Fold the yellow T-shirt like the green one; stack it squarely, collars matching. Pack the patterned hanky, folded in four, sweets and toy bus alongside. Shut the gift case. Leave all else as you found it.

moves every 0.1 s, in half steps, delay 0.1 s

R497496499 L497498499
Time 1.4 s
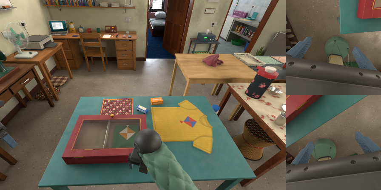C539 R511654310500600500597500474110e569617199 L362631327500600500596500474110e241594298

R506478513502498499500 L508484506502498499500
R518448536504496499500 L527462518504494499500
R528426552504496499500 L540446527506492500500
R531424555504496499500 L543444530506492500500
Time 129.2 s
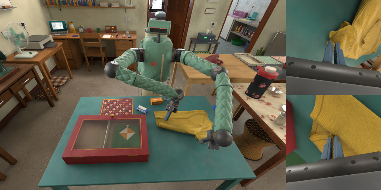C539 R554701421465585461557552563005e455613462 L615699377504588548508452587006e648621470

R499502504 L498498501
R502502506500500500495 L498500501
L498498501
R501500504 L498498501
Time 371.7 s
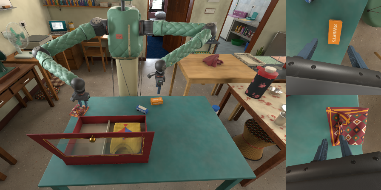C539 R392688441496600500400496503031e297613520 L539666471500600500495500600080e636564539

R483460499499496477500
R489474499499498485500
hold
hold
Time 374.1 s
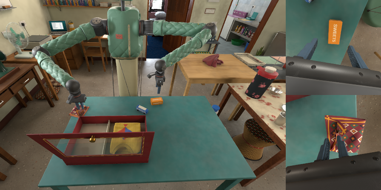C539 R389692438500600499400500495020e296614522 L539666471500600500495500600080e636564539

R501522504
R499522503
R501522502
R501520502
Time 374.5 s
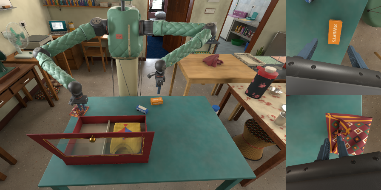C539 R390696439500600499400500495020e297616522 L539666471500600500495500600080e636564539

R501520502
R499518503
R499512504
hold
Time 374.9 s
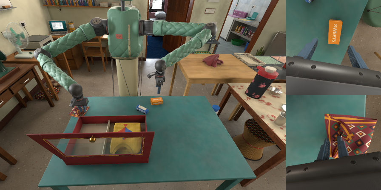C539 R390701439500600499400500495020e298618522 L539666471500600500495500600080e636564539

R501498502
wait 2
R498496501500500500493
R498496501502500499488
R496498501
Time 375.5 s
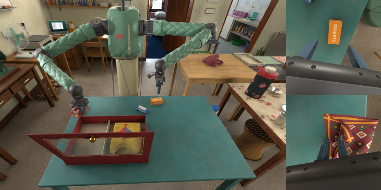C539 R390701439500600499400500495017e298618522 L539666471500600500495500600080e636564539

R496498501500500500494
R496498499
hold
R500496500
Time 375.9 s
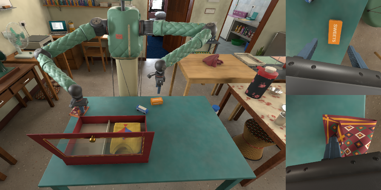C539 R389702438500600500400500495000e297618522 L539666471500600500495500600080e636564539

R501494502
R503492501
R503492501
hold
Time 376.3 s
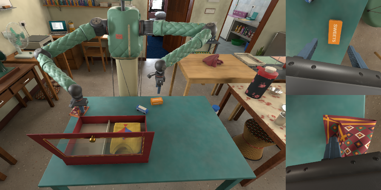C539 R389701438500600500400500495000e298617522 L539666471500600500495500600080e636564539

hold
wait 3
R499490498502500499510
R499484496502500499512
R498480494
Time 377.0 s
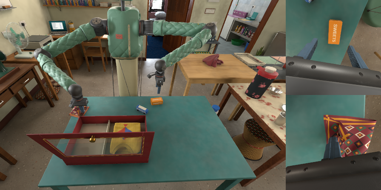C539 R389700438500600500400500495000e298617522 L539666471500600500495500600080e636564539

R497480497500500500506
R498478494e508490485
R498478494498500501506e508490485
R498478494
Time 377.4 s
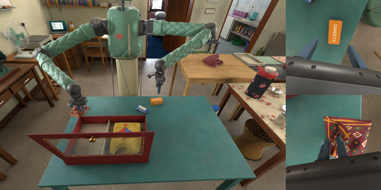C539 R389697437500600501400500495018e297615521 L539666471500600500495500600080e636564539

R499482496500500500500
R499486498
hold
hold
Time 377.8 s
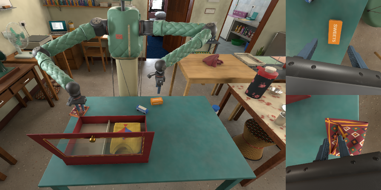C539 R389693435500600501400500495024e297614520 L539666471500600500495500600080e636565539

hold
R501502510500504500492
R504506520500508500485
R506508523500510500500
R507506523498510501492
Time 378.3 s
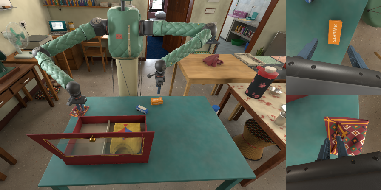C539 R389694437500600501400500498009e297614521 L539666471500600500495500600080e636565539

R506508523498510501500
R505508522500508500500
R502510514
R500512506
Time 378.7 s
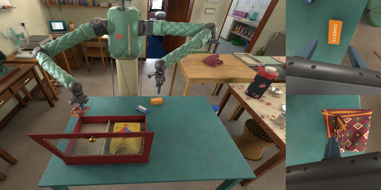C539 R390697442500600500400500505000e296616523 L539666471500600500495500600080e636565539

R499516503
R499516503
R499514504
R501514502
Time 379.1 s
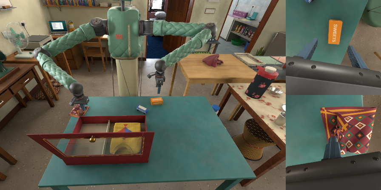C539 R390700442500600500400500505000e296617523 L539666471500600500495500600080e636565539

R501508496
R501502489
R499496485
R501496485
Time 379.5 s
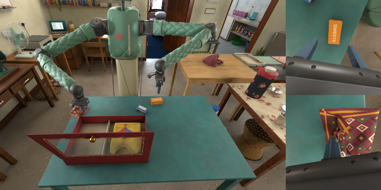C539 R390702441500600500400500505000e297618523 L539666471500600500495500600080e636565539

R501496485
R499498485
R498498486
R499498485
